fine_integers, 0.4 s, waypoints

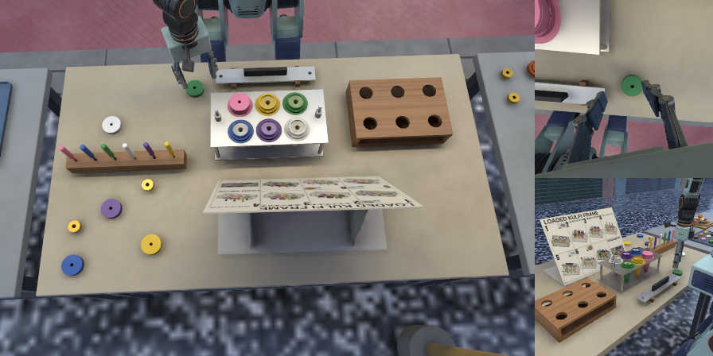R 297 -137 76, 0 1 -100, 35 -94 -1, 69. Base. Camera 907 18 1022, -32 2 -95, 4 100 1
29662,-13735,7615,-30837,-5513,17,6865,0,0,0

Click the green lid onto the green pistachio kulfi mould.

29259,-15329,6534,-30483,-7266,-23,6865,34,16,6
